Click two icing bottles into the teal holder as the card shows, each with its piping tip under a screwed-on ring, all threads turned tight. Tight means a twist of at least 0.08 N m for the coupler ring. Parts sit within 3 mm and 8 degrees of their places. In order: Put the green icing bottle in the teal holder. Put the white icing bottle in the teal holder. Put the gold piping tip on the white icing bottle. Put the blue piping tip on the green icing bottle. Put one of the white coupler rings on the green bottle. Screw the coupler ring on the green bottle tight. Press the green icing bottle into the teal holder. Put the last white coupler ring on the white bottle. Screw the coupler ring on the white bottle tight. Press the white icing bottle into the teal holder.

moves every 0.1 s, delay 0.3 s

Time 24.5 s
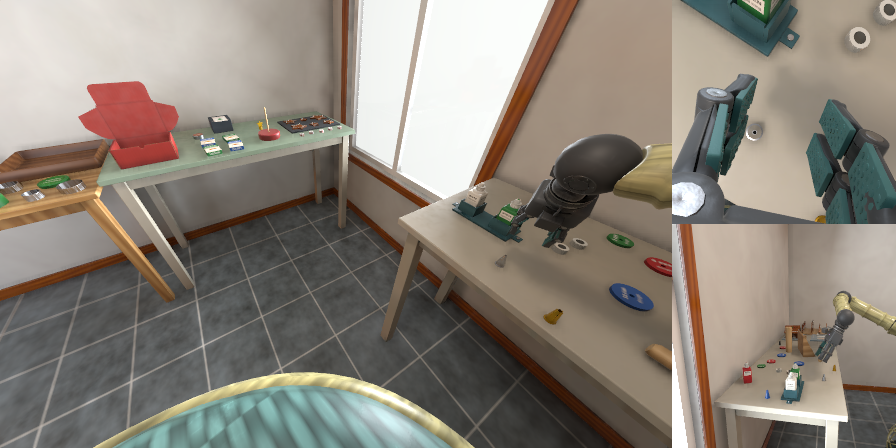C539 R616585342534587537575499434053e652514219

R500517450498493502500e511516451
R499517457498494502497e508516457
R500515470e505513472
R500512482
R499507492
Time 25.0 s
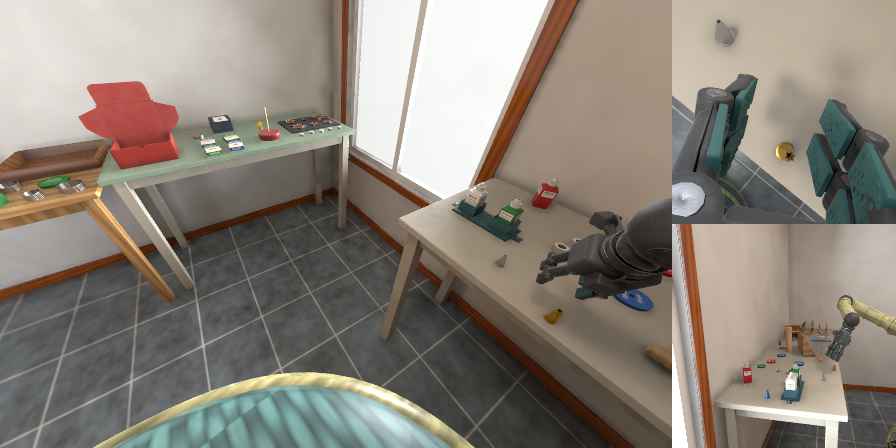C539 R616593314525588539584500445052e660522190

hold
R500500500
hold
hold
hold
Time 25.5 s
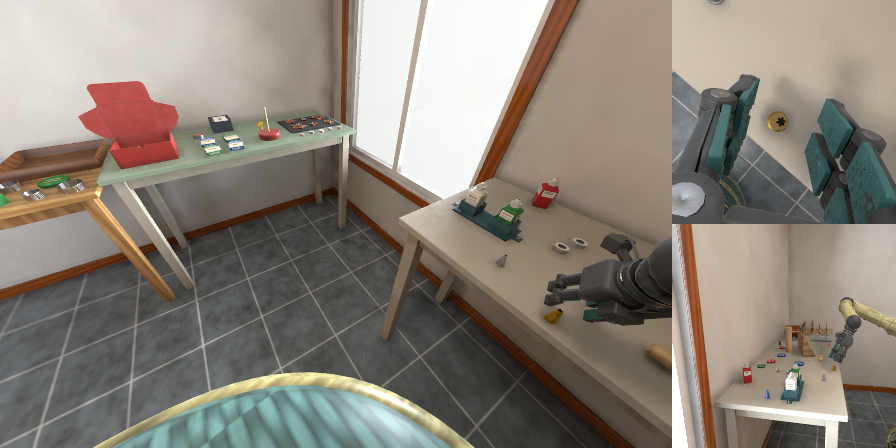C539 R616597307524589539585500447050e662526182

R500511500500499500492
R501522500500499500484
R503527503
R504524505
R504518506
R502511504
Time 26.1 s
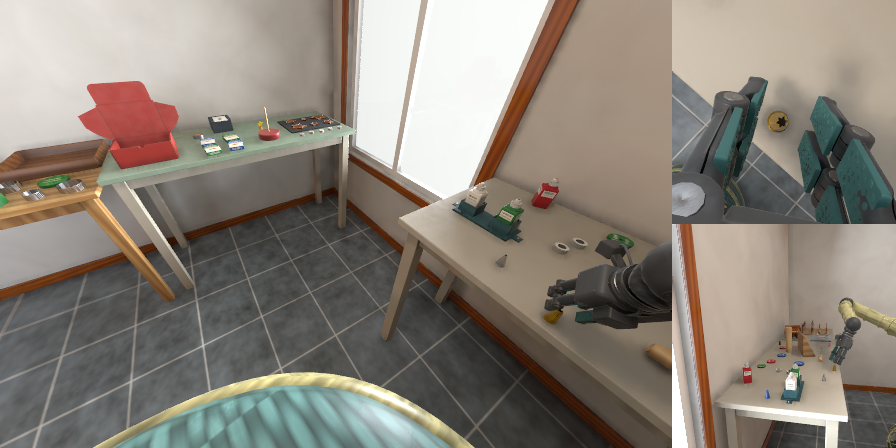C539 R616602307524589539585500447033e662528182

R501505502
hold
hold
R499500500500500499479
hold
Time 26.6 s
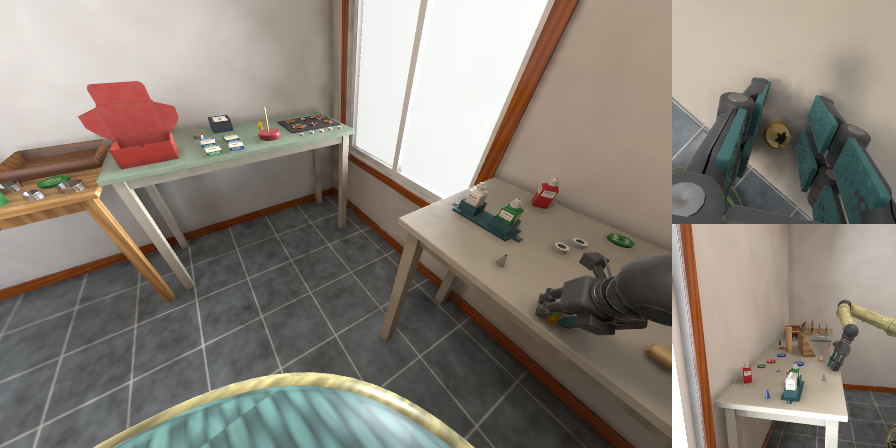C539 R618610309524589539585501447034e664531185

hold
hold
hold
R500500501500500500494
hold
hold
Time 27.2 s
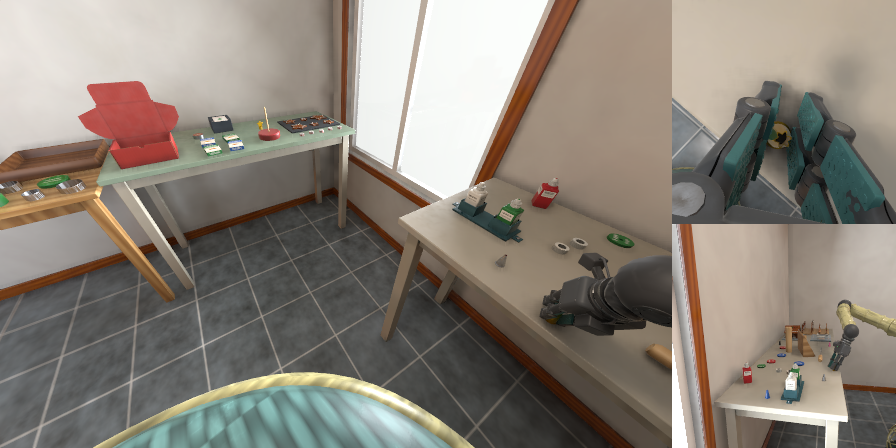C539 R618610309524589539585500447017e664531186

hold
R500490504
R499479511e497492506
R498471524e495488518
R499470538500499500500
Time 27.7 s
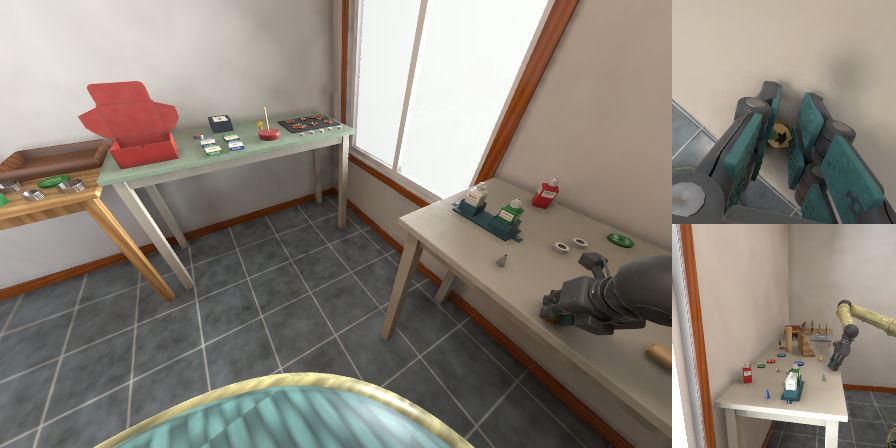C539 R618610309524589539585500447017e664531186

R499472547500497500500
R498475550500496500500
R498477552500496500500
R499479553501496500500
R499481553501496500500
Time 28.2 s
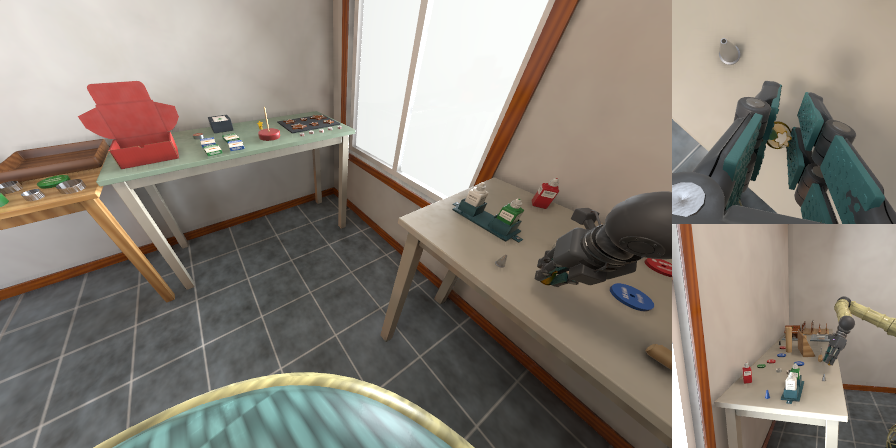C539 R617595327523589539586500450017e661525197

R498482553501496500500e489500542
R498482553501495499500
R499483554501495499500
R499481554501496500500
R498483554501496500500
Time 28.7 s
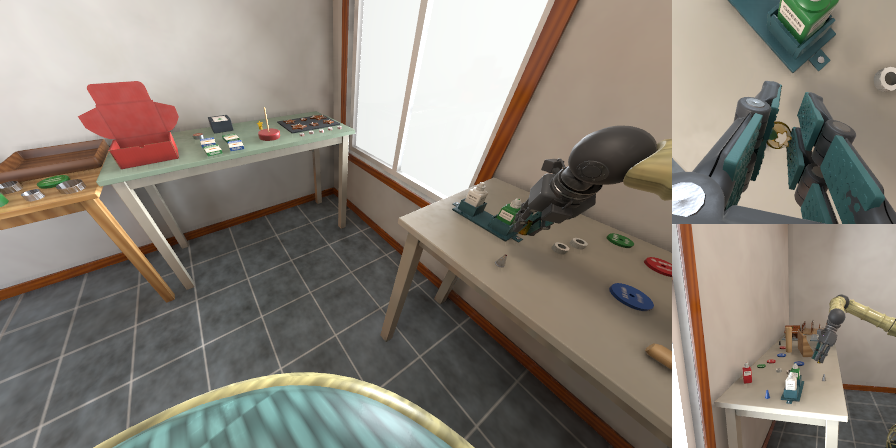C539 R617585355519590540590500456017e655521220

R499485554501496499500
R499486554501496499500
R499489550501496500500
R499494544501497500500
R500502532
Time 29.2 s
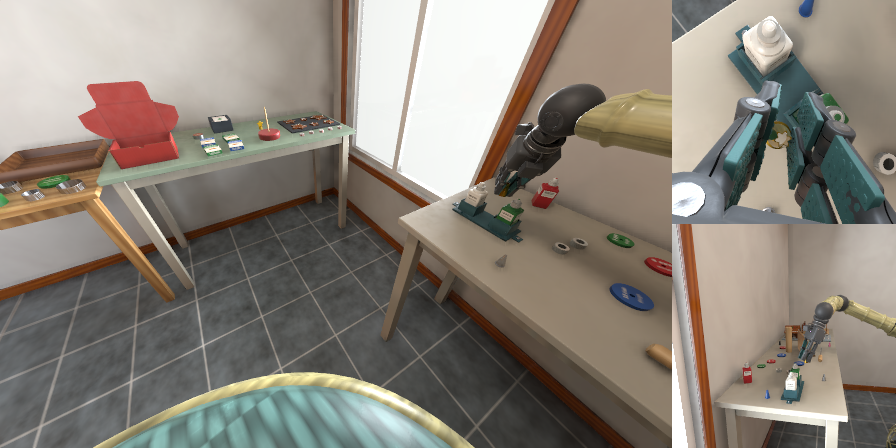C539 R616576385516590541593500464017e645521244

R500506519
R500505507501500499500
R501502501
hold
hold
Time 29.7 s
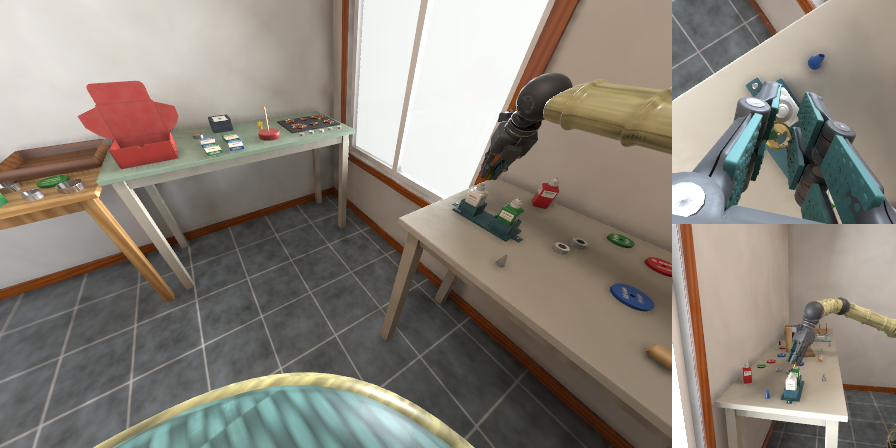C539 R616575402514590542594501467017e636525260

hold
hold
hold
R500500499
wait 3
R502504507
R505507513
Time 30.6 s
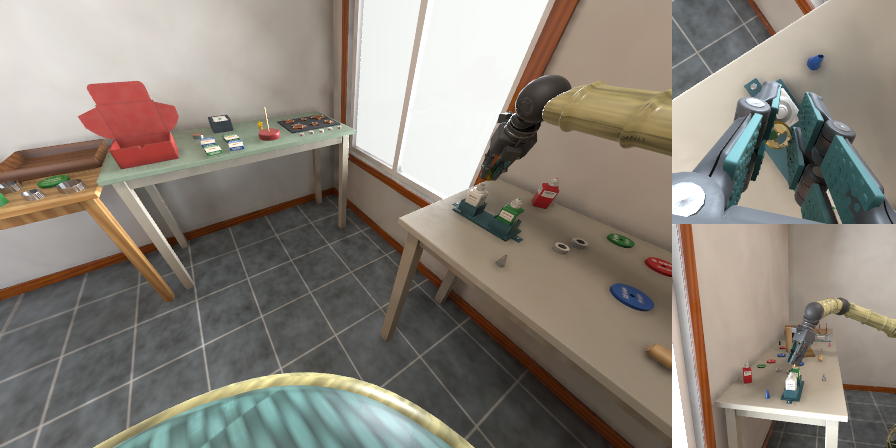C539 R616575402514589542595500467017e636525260

R505511513499500500500
R503512509
R501511504500500500500
R500510501
R500510500
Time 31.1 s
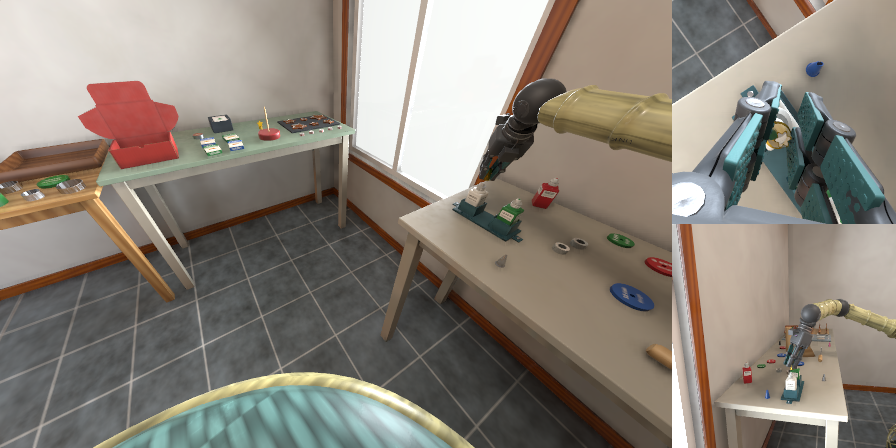C539 R617578406514590542595500467017e635528264

R500508500
R500504500
R500501500500500500518
hold
hold
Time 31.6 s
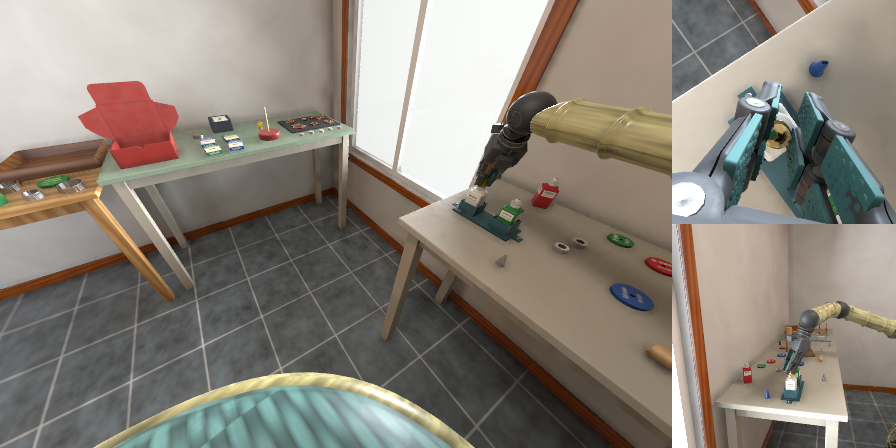C539 R618584407514590542595500467017e635531265

hold
R499499499
hold
hold
hold
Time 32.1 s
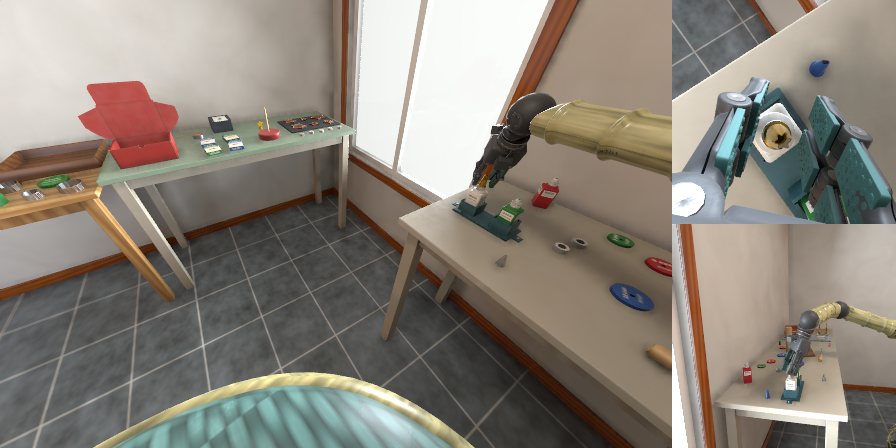C539 R618584407514590542595500467036e635531265

R500489501
R502479502
R506471505501496500500
R512473509501492500500
R518487514502488500500
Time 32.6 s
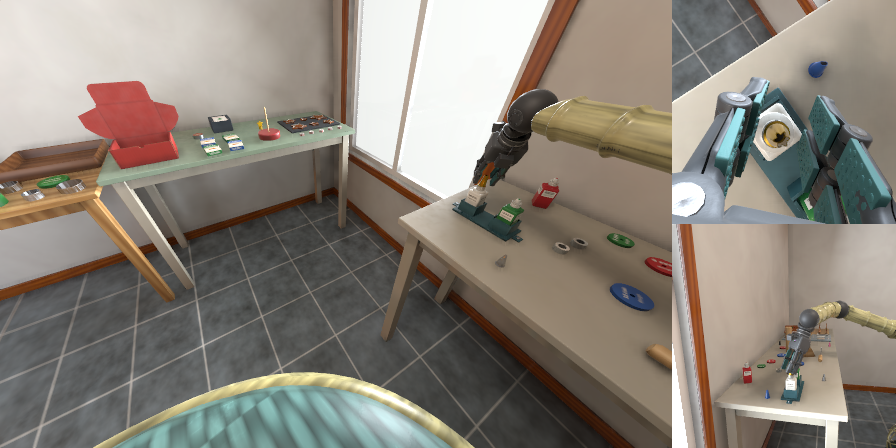C539 R618581407514590542595500467036e635530265

R519503516503484500503
R519514516504482500500
R517517514504482500503
R515519512504482500500
R513520512504481500504
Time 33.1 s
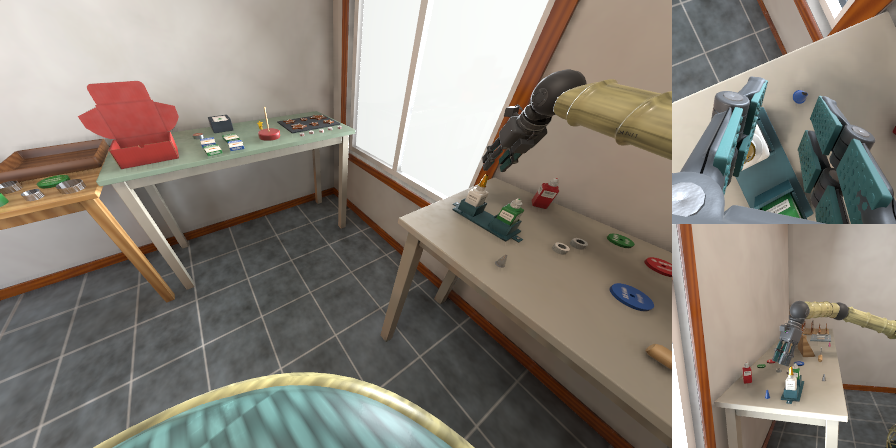C539 R626574413505588547599501488039e635533267

R512522511504482500500
R511524510504482500504
R509526508504482500500
R508528506503484500500
R505524504502490499500
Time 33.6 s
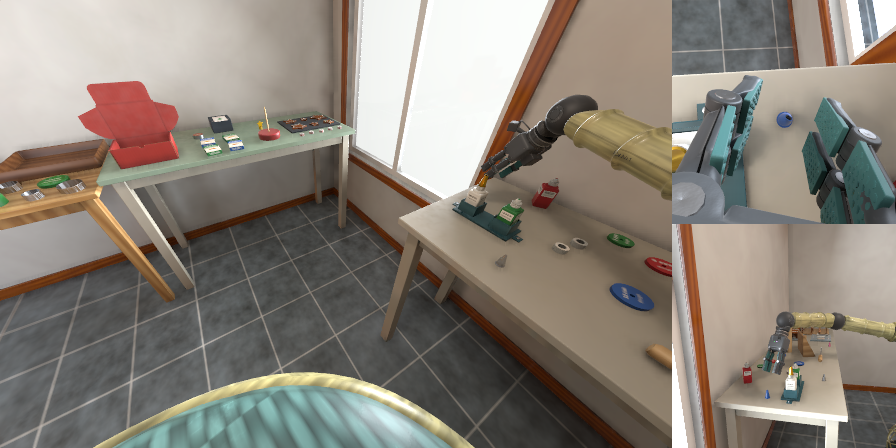C539 R634585420487585551598501522048e638548270

R502517502
R500508500
hold
R500500500
hold
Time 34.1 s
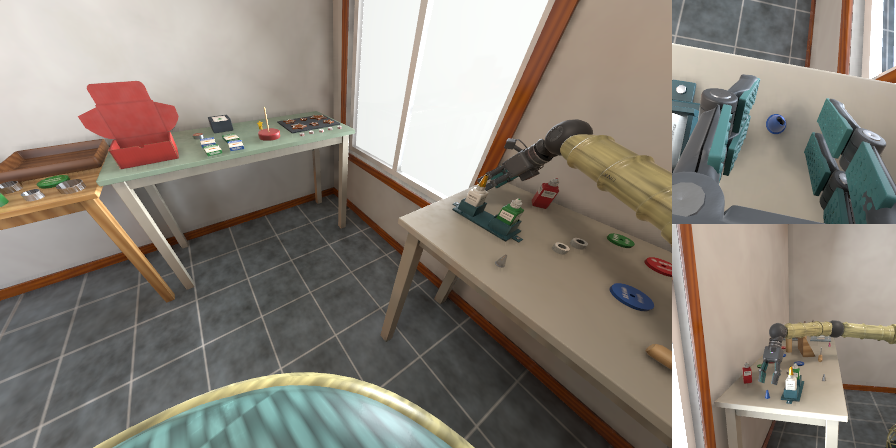C539 R636597422478583551592500540049e638561274

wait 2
R500510501500500500492
R500521502500500500485
R498526506
R497523508
R496516508
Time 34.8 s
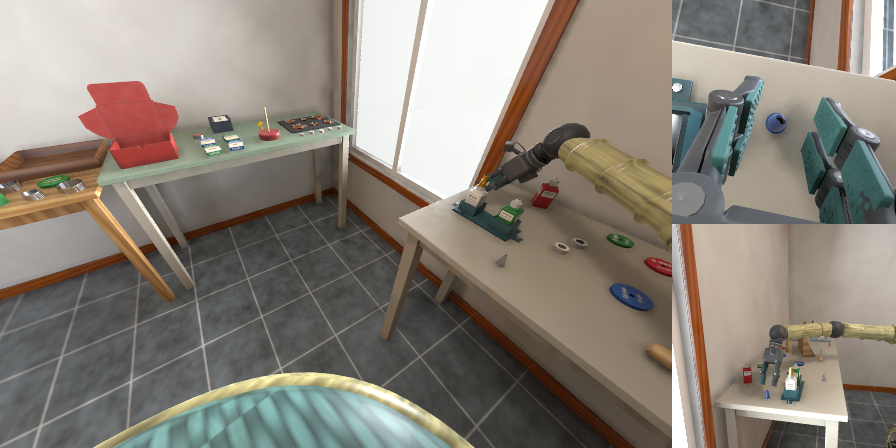C539 R637600423478583551592500540035e638562274

R497510506
R498505503
hold
hold
R501499500500500500479
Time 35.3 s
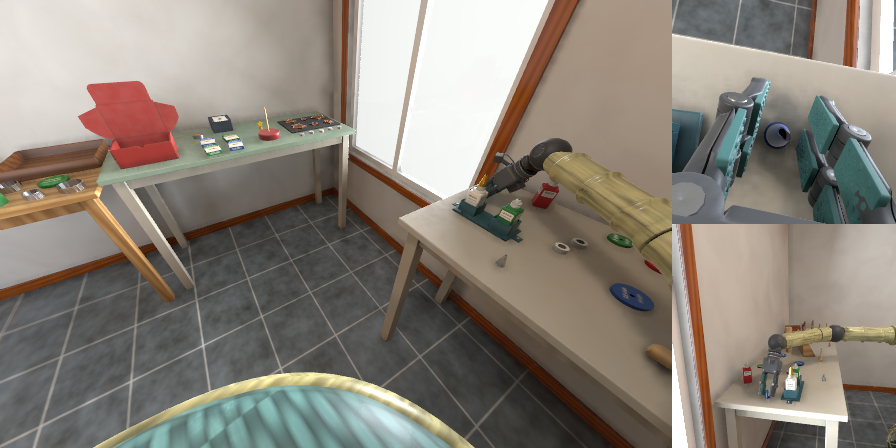C539 R635610426478583551592500540034e635567277

hold
R500500500
hold
hold
hold
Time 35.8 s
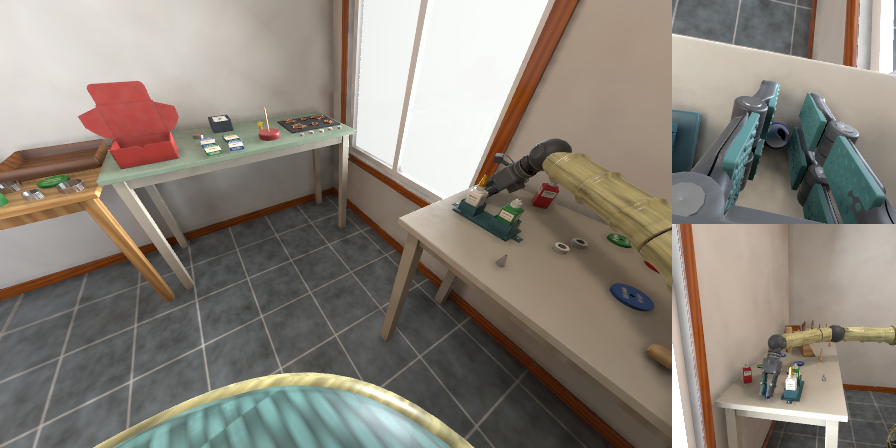C539 R635610426478583551592500540017e635568277

R499490499500500500494
R499479498500501500500
R499466492500504500500
R498460487500508500500
R498459481500512500500
R497465476500516501500
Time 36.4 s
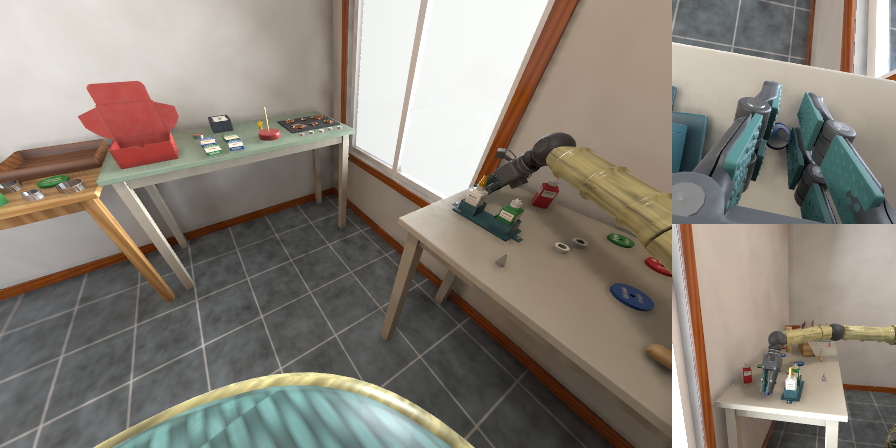C539 R635604426479583552592500539017e635565277

R497471473500517501500
R497475471500517501500
R496479469499517501500
R496482468499518500500e510472472
R496483467499518500500
